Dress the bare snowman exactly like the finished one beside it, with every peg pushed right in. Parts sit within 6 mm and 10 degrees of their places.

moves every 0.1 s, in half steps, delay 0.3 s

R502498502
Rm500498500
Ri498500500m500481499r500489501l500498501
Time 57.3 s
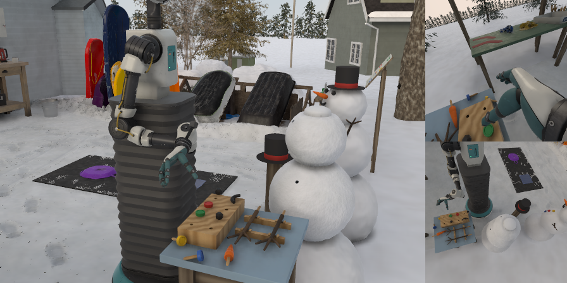C516 R471627584536567435414497449096t515488623i521606624m504606625r487607622l472604602e405599661

Ri496500500m500456485r500458494l502476507
Ri495500500m502445462r502437467l506446496
Rm502459456r503450448l507439468
Ri498500500m502483469l505462455
Rl501489465
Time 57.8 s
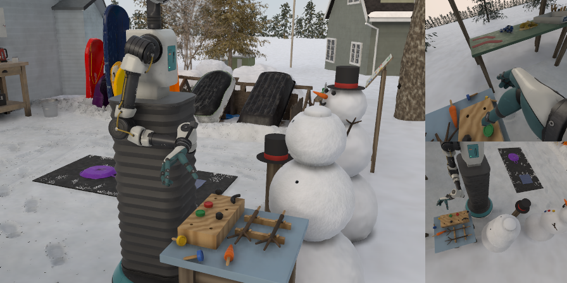C516 R471627584536567435414497449080t515488623i517606624m504561609r488562613l474576609e405599661

Rm500499494l500500486
Rt500501500i500499500m500500496r500501495l500501494
R495500494501496506500t500512501i500489501
R485504483503492514500t500514501i500488501
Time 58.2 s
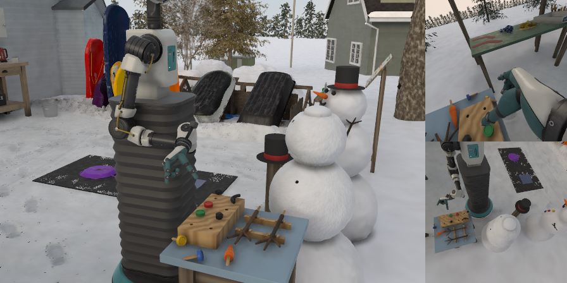C516 R471627584536567435414497449071t515488623i515605624m506544577r490540571l478538563e405599661

R472508472504486524500t500515501i500485501r500500499
R465510465507482530500t500513500i500486500
R460512459507480534500i500493500
R460512457507480534500t500510500i500491500m500500499r500500499l500500499
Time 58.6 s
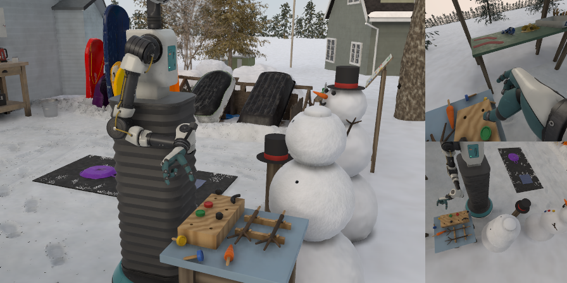C516 R467629580533572439418489443048t515504624i516589625m506544575r490540566l478539560e401598657

R458514459507478536500t500505500i500496500r500499500
R460512459509478535500t500506500i500493500r500500499
R460512459509480535500t501517497i501482497m500500497r500500497l501501498
R460512459509480535500t500504500i500494500m501500500r500501500l501500500
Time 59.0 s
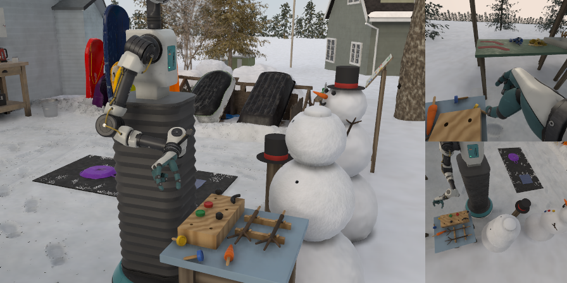C516 R460632573525580446430477433033t515514624i516580625m506544574r490540566l478539559e393592646

R458512459507480536500t499495500i499506500m500500501r500500501
R460510459507478534500t499490501i499511501
R460510459509480533500l500500501
R460510459509480535500
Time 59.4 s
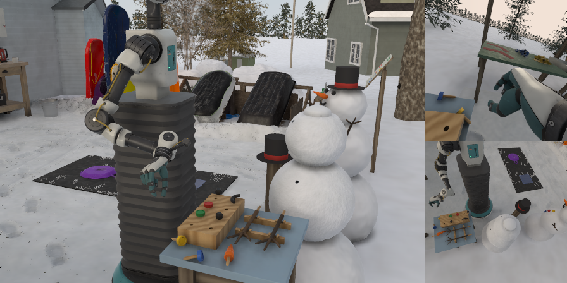C516 R450635564510589455449466421026t515518624i515575625m506544574r490540566l479539559e386585636

R460510457509480535500
R460510459509478535500
R458508459509480533500
R459508461509480535500
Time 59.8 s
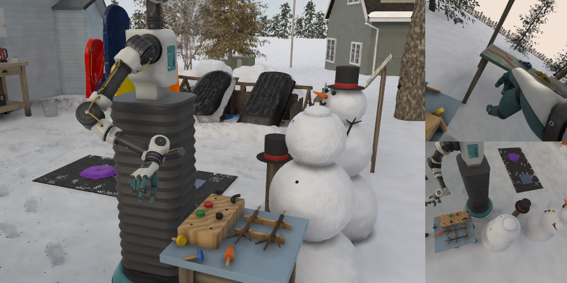C516 R442638557497592460467462414032t515514624i515579625m506544574r490540566l479539560e381577626

R458506459511480535500
R458506459511478533500
R456506460511478533500
R457506462509478533500
